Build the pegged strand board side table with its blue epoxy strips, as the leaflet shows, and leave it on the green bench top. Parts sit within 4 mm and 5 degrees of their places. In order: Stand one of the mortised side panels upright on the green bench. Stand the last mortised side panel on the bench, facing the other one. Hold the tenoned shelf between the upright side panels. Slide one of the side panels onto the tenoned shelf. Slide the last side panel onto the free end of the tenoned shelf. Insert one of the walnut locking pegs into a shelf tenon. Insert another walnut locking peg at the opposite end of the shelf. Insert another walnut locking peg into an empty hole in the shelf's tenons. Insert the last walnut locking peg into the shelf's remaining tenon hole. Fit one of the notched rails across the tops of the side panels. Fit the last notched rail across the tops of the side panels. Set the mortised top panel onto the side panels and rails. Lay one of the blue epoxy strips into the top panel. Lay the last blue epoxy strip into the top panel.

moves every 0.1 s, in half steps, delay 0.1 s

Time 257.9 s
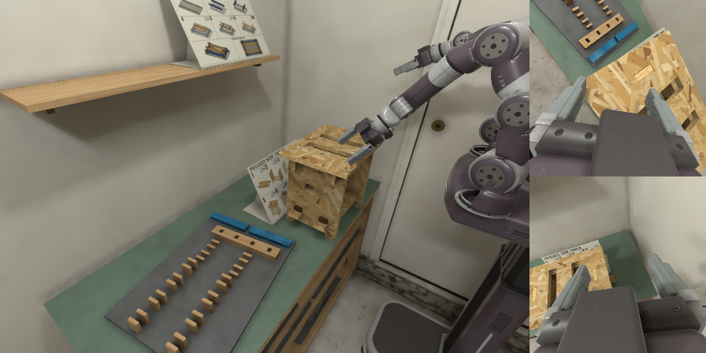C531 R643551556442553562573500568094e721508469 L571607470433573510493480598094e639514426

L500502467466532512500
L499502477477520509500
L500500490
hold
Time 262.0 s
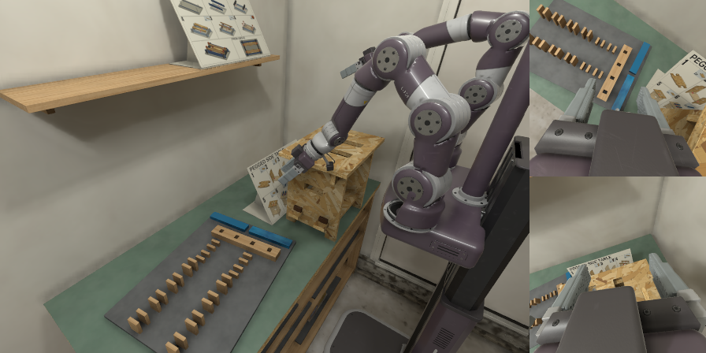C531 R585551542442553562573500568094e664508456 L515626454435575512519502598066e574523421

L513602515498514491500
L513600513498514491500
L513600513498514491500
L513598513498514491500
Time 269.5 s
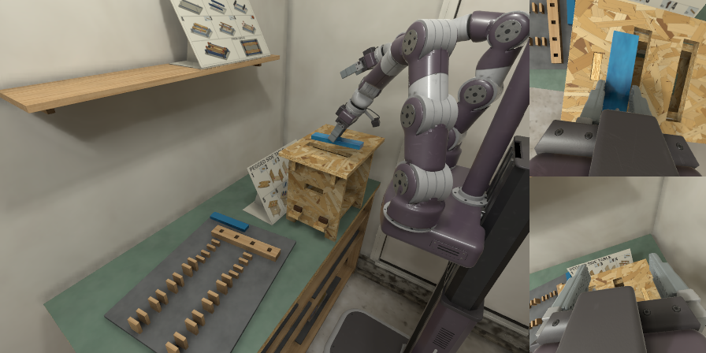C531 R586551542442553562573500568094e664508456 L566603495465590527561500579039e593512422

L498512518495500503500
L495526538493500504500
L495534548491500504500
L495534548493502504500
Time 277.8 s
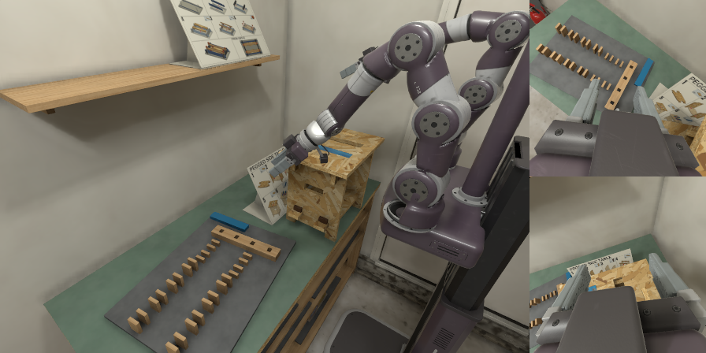C531 R585551542442553562573500568094e664508456 L506607442430571509513500599055e579513408

L500500498
B504497500
B514490501
B526481501
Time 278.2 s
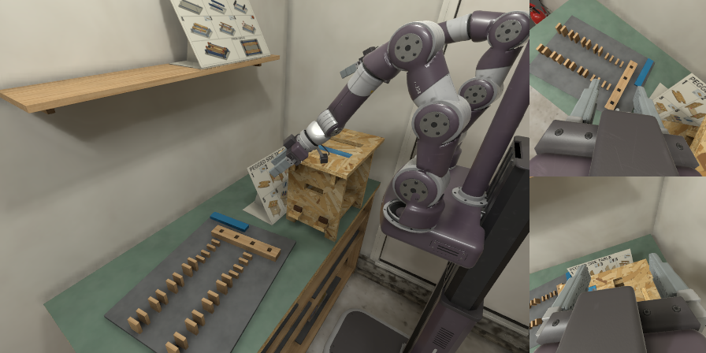C531 R585550543442552562573500568094e663508458 L505607443430571509512500599055e578513411

B533476501
B533476501
B525481501
B512491501
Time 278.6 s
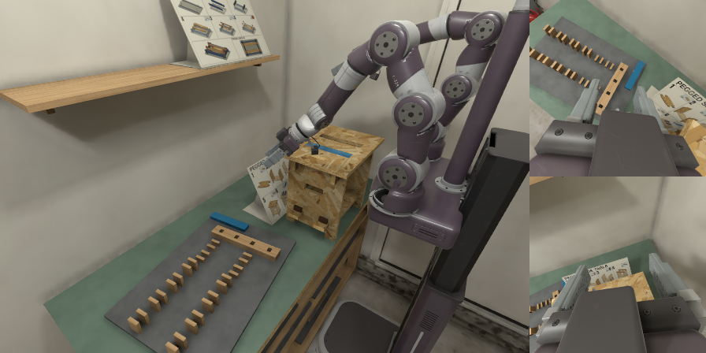C531 R578552563442554561573501569094e658508474 L499608462430571508512501599055e574513426

hold
L508492473504500501500
hold
L496502507
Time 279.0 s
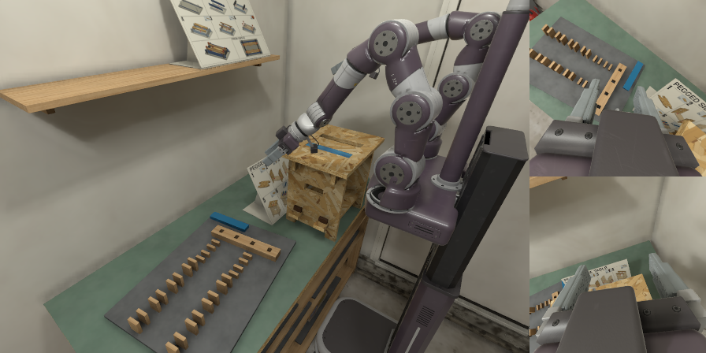C531 R580550558441552562573500569094e659508474 L501607458430570509512499599055e574512426

hold
hold
hold
hold
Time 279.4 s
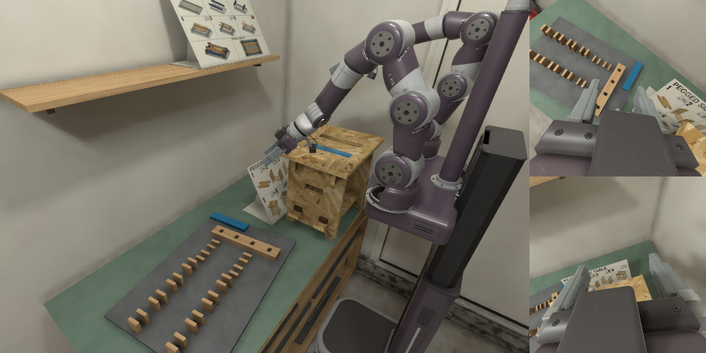C531 R579551562442553561573500569094e658508475 L500608461430571508512500599055e574513426

hold
L490536508500504500511
L476576525500510500500
L470594532500512500500
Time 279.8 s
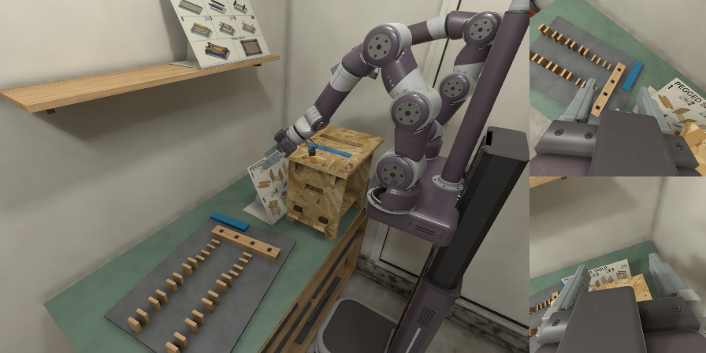C531 R580551560441553562573500569094e658508474 L498615462430571511515500599066e568517431

L472592532500512500500
L475592529500512500500
L475588527500512500500
L475590527500512500500
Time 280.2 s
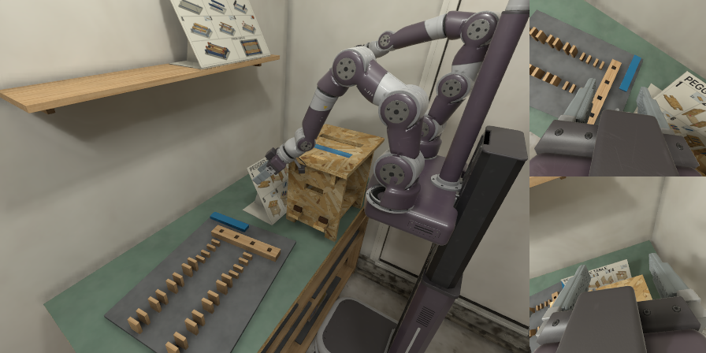C531 R579551561442553562573500569094e658508474 L491635469431571516523500597066e555531440

L475592529500512500500
L475590529502512500500
L475592529502512500500
L475590529500512500500
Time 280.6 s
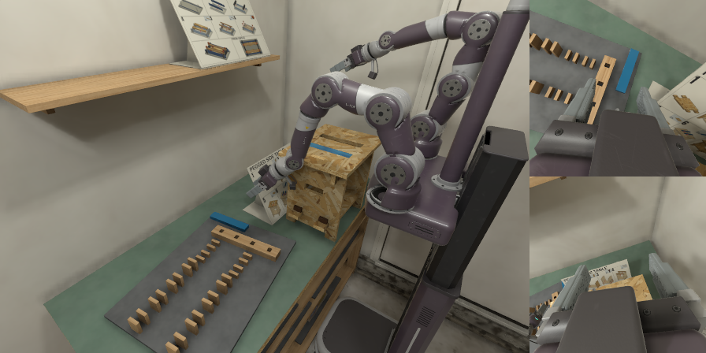C531 R579551561442553562573500569094e658508474 L485654476433571522531500595066e545549447

L475590529500514500500
L475590529502514500500
L475590529502512500500
L475590529502512500500
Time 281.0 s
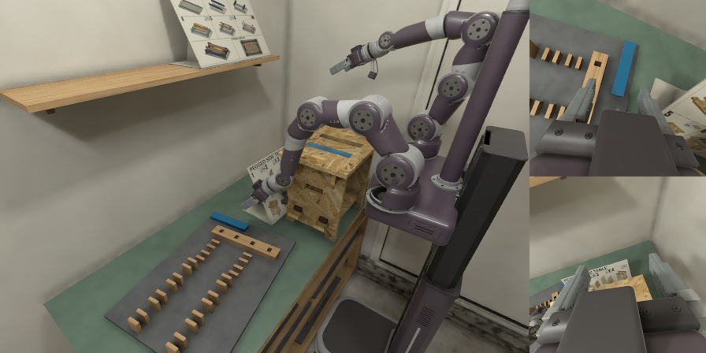C531 R579551561442553562573500569094e658508474 L479674482435571528540500592066e537568451

L475590529500512500500
L475590527500512500500
L477582525501512502500
L488550516
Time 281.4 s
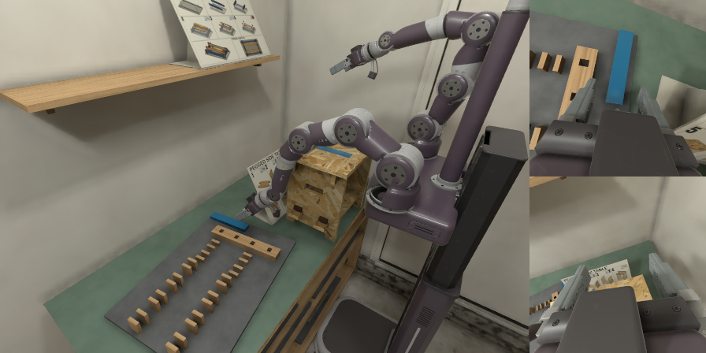C531 R579551561442553562573500569094e658508474 L473693488438571534548500588066e533589453

hold
L502498500500502500500
hold
hold
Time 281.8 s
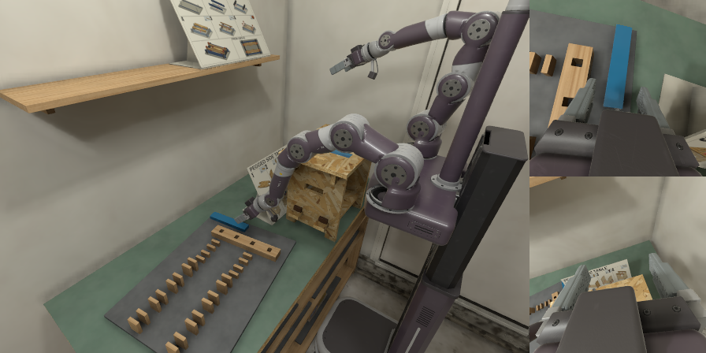C531 R579551560442553562573500569094e658508474 L473695489438571535549500587066e532591453

hold
hold
L502498500
L501498502
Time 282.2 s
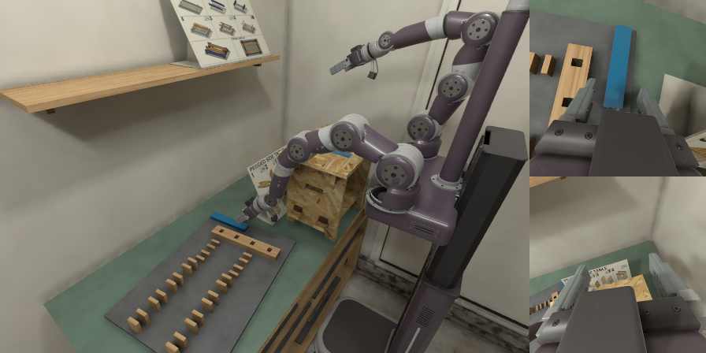C531 R579551561442553562573500569094e658508474 L472695489438571535549500587066e532591453

hold
hold
hold
L481516510
L461532524
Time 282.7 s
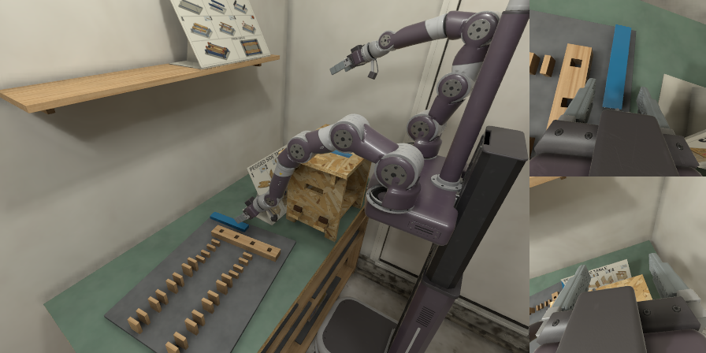C531 R579551560442553562573500569094e658508474 L472696490438571535549500587066e532594453

L454540528500498500500
L457536525
L467528519
L476520513
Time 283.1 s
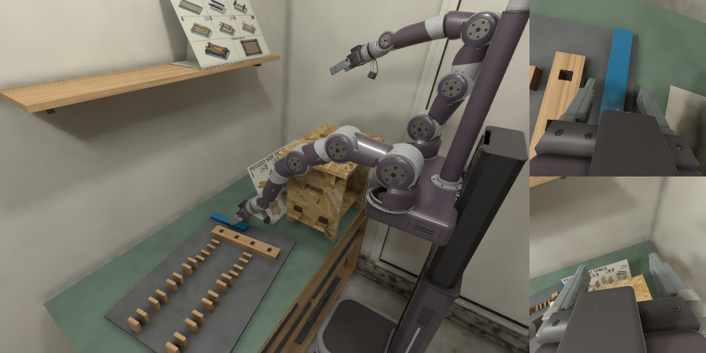C531 R579551561442553562573500569094e658508474 L462704495438571534548500588066e531607453

L483518510
L486516509
L491510504
hold
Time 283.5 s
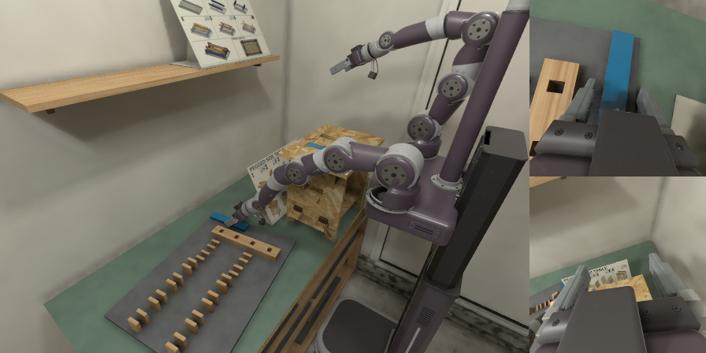C531 R579551560442553562573500569094e658508474 L458709498438571534548500588066e532615453

L500498500502500500500
L502498499
hold
hold
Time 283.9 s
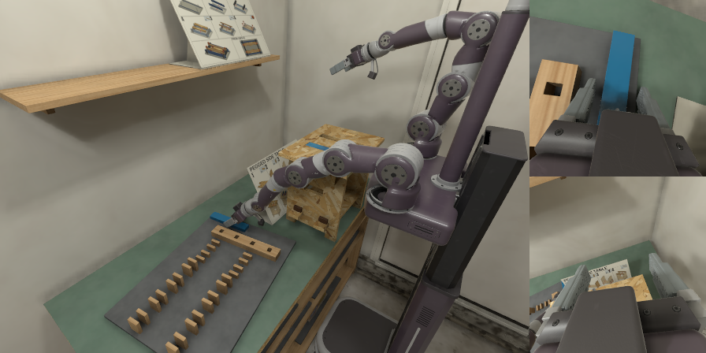C531 R579551560442553562573500569094e658508474 L458709498438571534548500588066e532615452

hold
hold
L502496500500500500460
L502496499500500500460
L500498498500500500460
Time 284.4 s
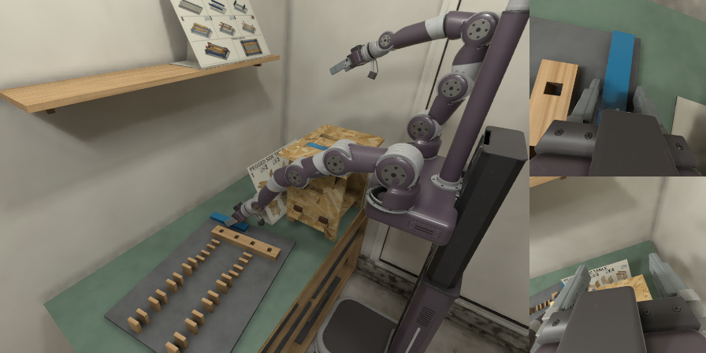C531 R579551561442553562573500569094e658508474 L458709498438571534548500588041e532615452

L500498498500500500490
L502498499500500500490
L502498499500500500490
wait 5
L500476498
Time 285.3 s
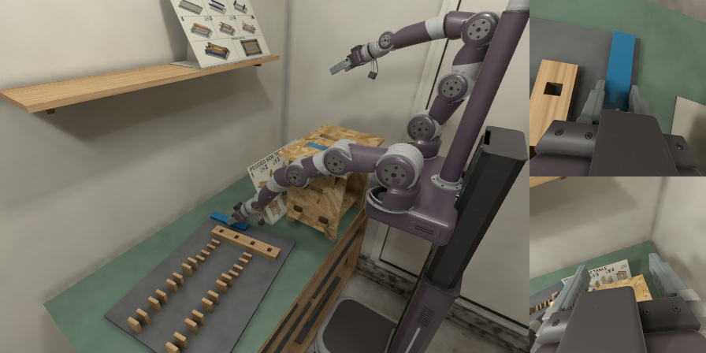C531 R579551560442553562573500569094e658508474 L458709498438571534548500588039e532615452

L503450497
L511432488501498504500
L526424477501494506500
L541416467502490507500
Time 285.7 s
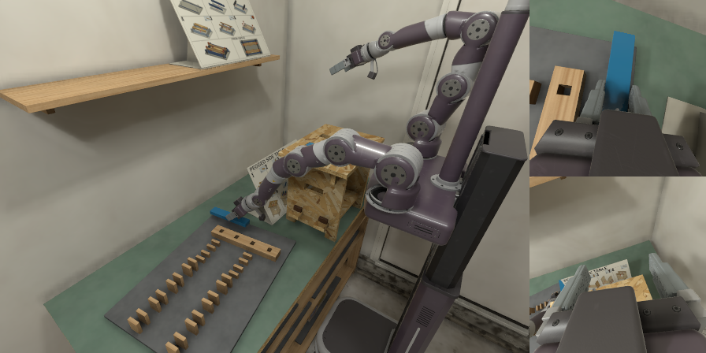C531 R579551561442553562573500569094e658508474 L461696496436569534547500589039e531599454

L549412458504488507500
L554410455504488509500
L554410455504488511500
L552408455504488509500
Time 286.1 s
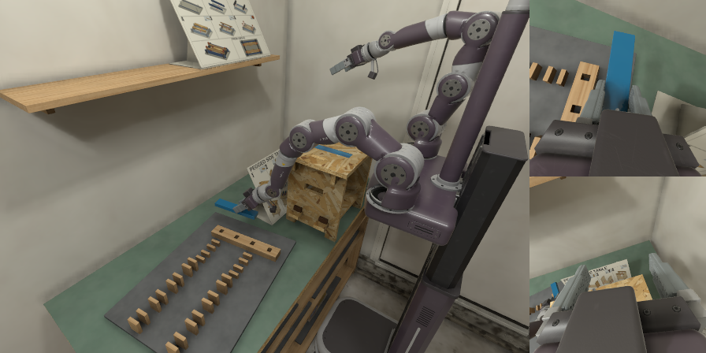C531 R579551561442553562573500569094e658508474 L472678487429564530539500592039e536577453

L551408461502488507500
L548402464502490507500
L546400470501492504500
L543398473501492502500
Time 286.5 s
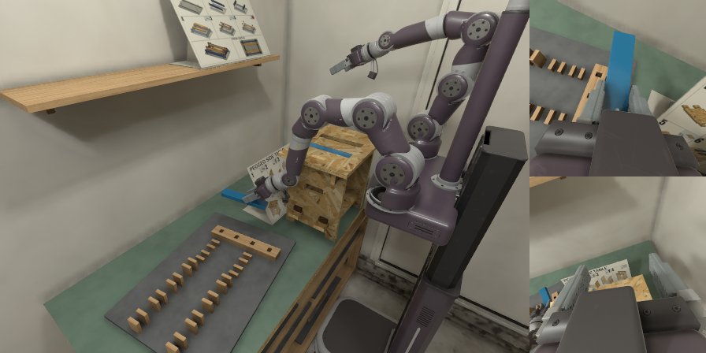C531 R579551561442553562573500569094e658508474 L482658479425561526532500595039e544557450

L542396477500492502500
L542396477500492502500
L542396479500494500500
L542394479500494500500
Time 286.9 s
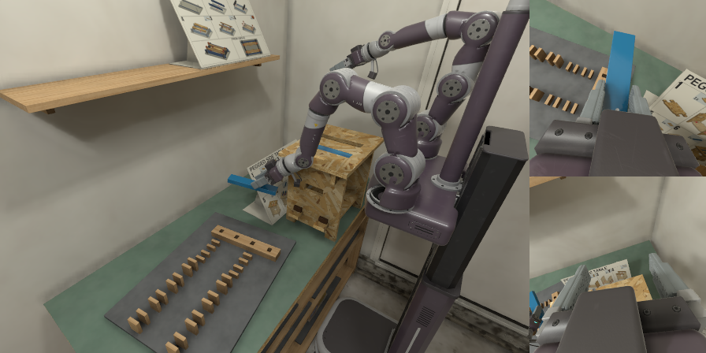C531 R579551561442553562573500569094e658508474 L491636474423560522527500596039e556537444

L542396477500492500500
L544398480
L546404488500496500500
L552418504500500500500
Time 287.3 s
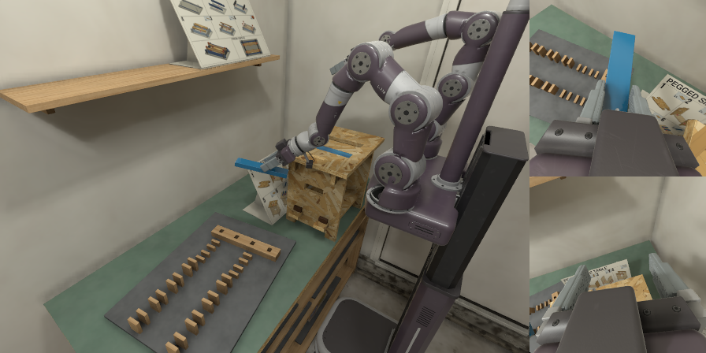C531 R579551560442553562573500569094e658508474 L501615471423561519523500597039e571521433

L562436523499506498500
L574458544497512495500
L582476563498518491500
L585486574496522491500
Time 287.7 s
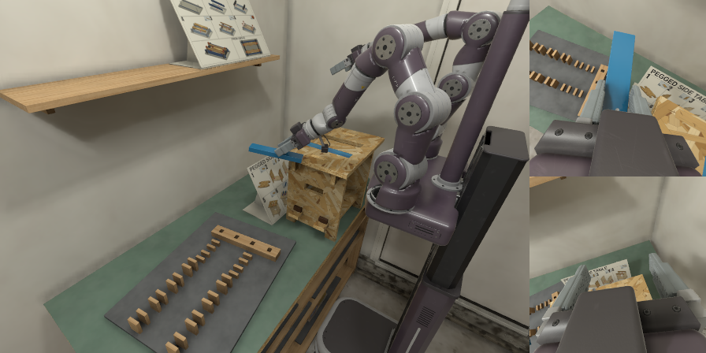C531 R579551560442553562573500569094e658508474 L516606479426564523530501595039e580514429

L589490577496522491500
L592490578496522491500
L591490577498524491500
L592490578498524491500
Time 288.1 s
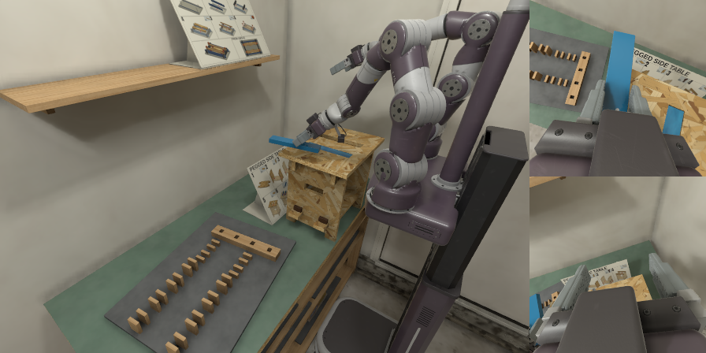C531 R579551561442553562573500569094e658508474 L534604495435569531545502589039e585512433

L591490575496524489500
L591490575496524489500
L584490571498522491500
L553492546499514496500
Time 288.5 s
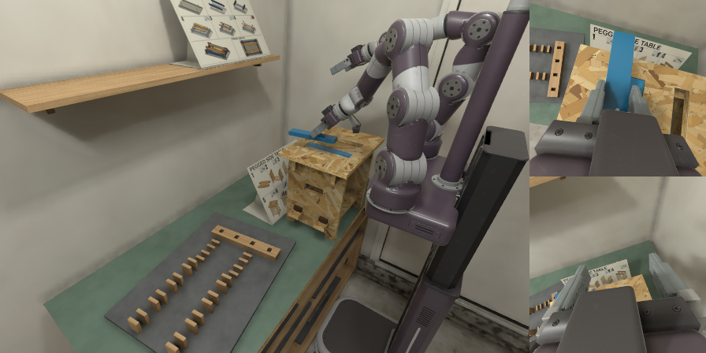C531 R579551561442553562573500569094e658508474 L550603509445574538557501582039e588512436

L521494517
hold
L501498496
hold
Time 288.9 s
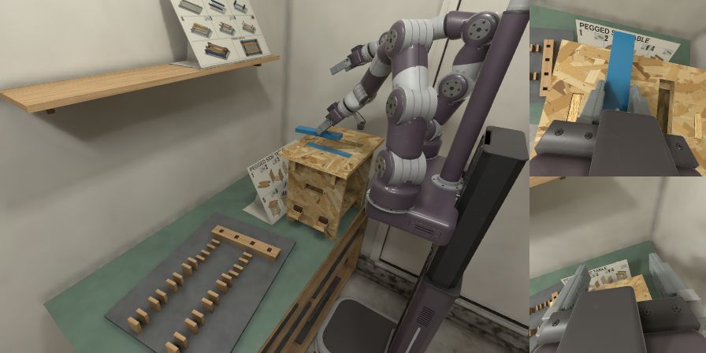C531 R579551561442553562573500569094e658508474 L555602513447575540560500580039e589513439

L500498498 B499499500
B493494500
B483485499
B471475499
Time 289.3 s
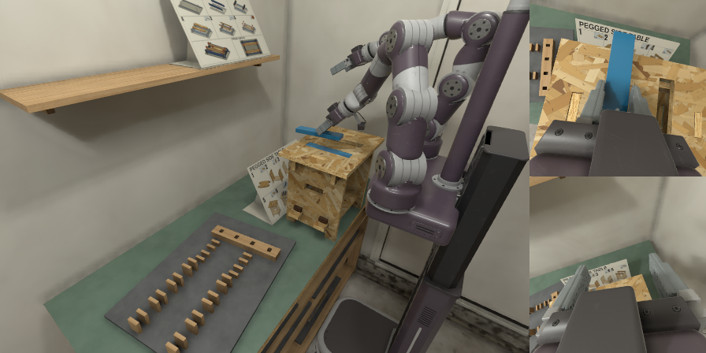C531 R581551561442553562573500569094e662508475 L557603514448576540560500580039e594513439

B463467499
B460464498
B461466498
B468472499
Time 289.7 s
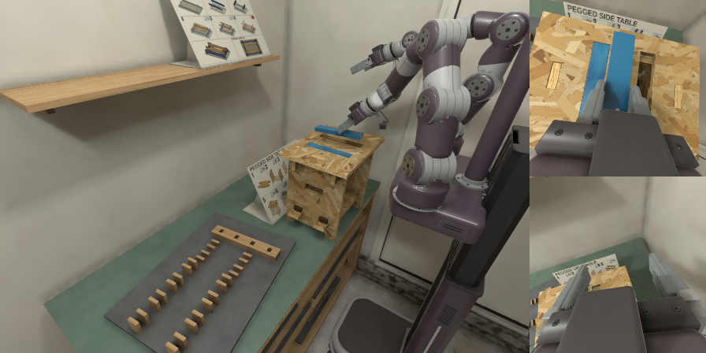C531 R608551563442552562573501568094e684508476 L583602516447575540561500579039e615513441

B480482500
hold
R476502496
hold
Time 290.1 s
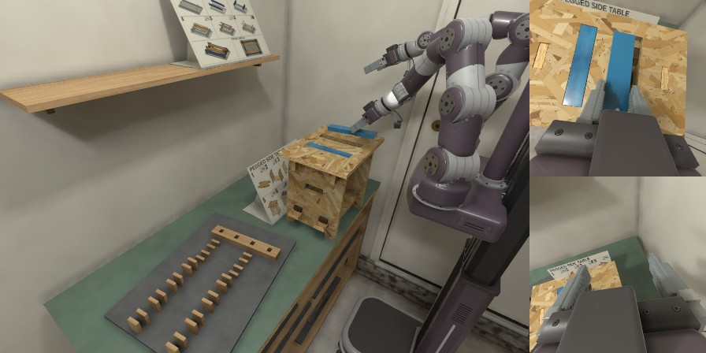C531 R613551564442553562573500568094e691508478 L588602517447575540561500580039e622513442

hold
hold
hold
hold
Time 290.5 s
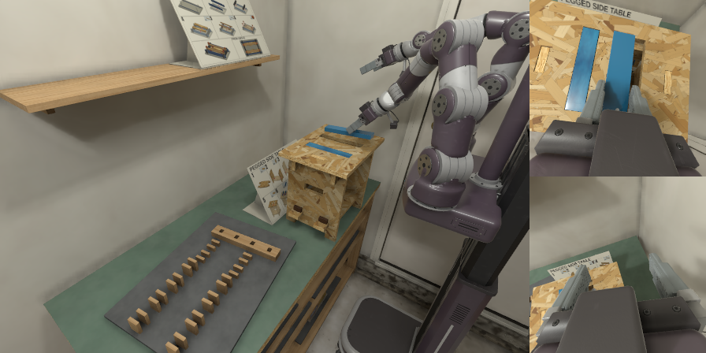C531 R613551564442553562573500568094e691508477 L588602517447575540561500579039e622513442

hold
hold
hold
L496512516498500501500
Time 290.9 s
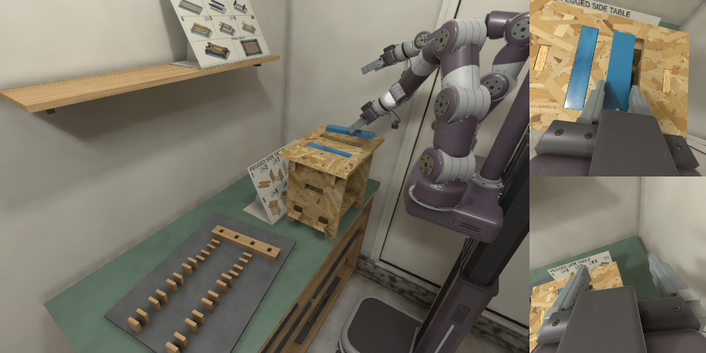C531 R612551564442553562573500568094e691508477 L588602517448575540561500579039e622513442

L494526535493500504500
L493532546492502506500
L491530547493502504500
L490530543493502504500
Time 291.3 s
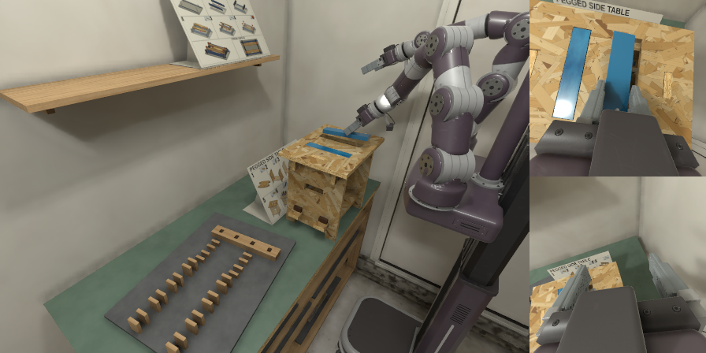C531 R613551564442553562573500568094e691508477 L586608524446576536561506579039e621516451

L491528539495502505500
L494516523
L499502506500500502500
L500496498500500500500
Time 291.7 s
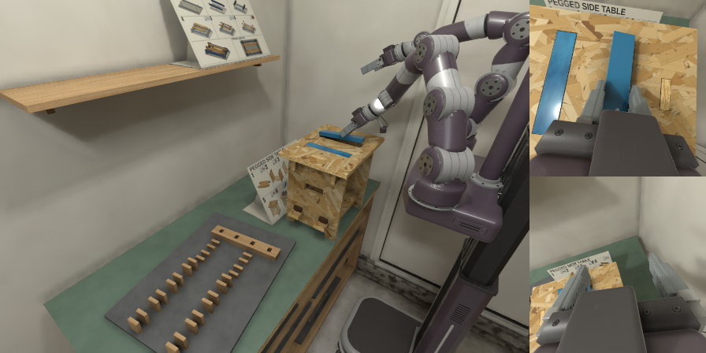C531 R612551564442553562573500568094e691508477 L584613531444576534561511578039e621522460

hold
L501498496
hold
L502504499
L504510499
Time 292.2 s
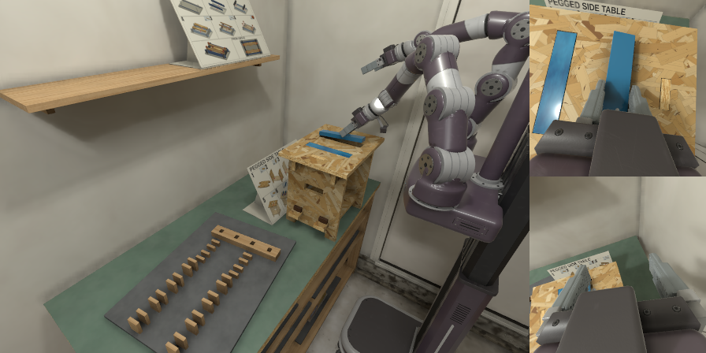C531 R612551564442553562573500568094e691508477 L585613531444576534561510578039e621523461

L504510499
L504506501
L502502500
L502500500502500499500
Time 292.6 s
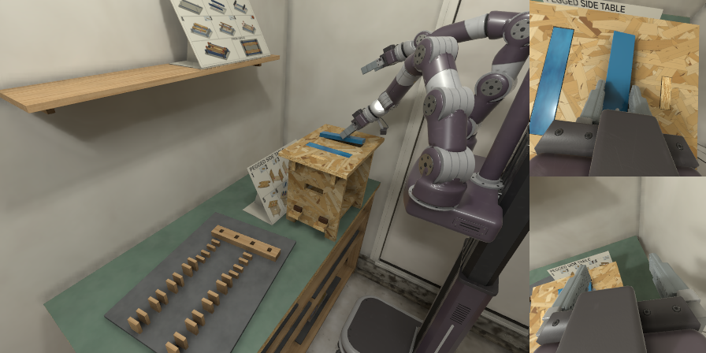C531 R613551564442553562573500568094e691508477 L585615532444576534561511578039e621524462

L500500500505500495500
L499500498507500496500
L497502495508500494500
L497504495508500494500
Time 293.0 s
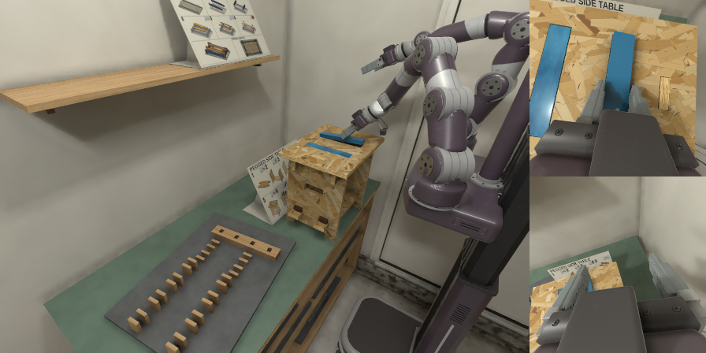C531 R612551564442553562573500568094e691508477 L585616532446576536561506579039e620523461

L497502497507498496500
L496500499505498497500
L494500499
L494498501
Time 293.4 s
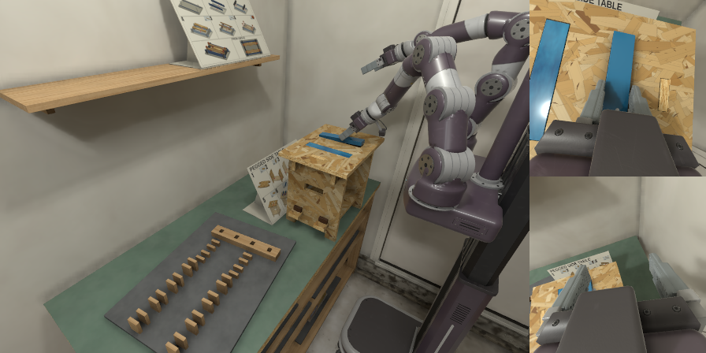C531 R613551564442553562573500568094e691508477 L585617532449576539561500579039e619523461

hold
hold
hold
L499500498503500503500
